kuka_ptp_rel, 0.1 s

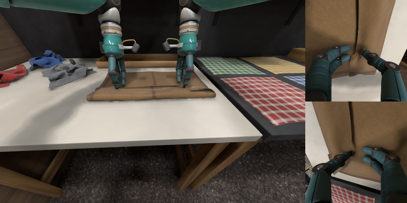R joints 85 29 -68 46 91 -98 34, 536 -141 25, -34 1 -94, 94 -2 -34, 26, tips 0 -22 146, 12 21 146, -12 21 147. L joints 83 24 -62 47 85 -101 37, 526 103 24, -33 0 -94, -94 0 33, 26, tips 0 22 146, 12 -21 147, -12 -21 146. Torso joints 471. Base. Head -3 40. Camera 193 -4 212, 77 -4 -64, -5 -100 0

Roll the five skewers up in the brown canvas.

R: PTP_REL {A1 -0.04, A2 -0.04, A3 -0.01, A4 -0.07, A5 -0.03, A6 0.05, A7 -0.05}
L: PTP_REL {A1 -0.01, A2 -0.10, A3 -0.02, A4 -0.18, A5 -0.04, A6 0.06, A7 -0.09}
L: GRIP(26.7)
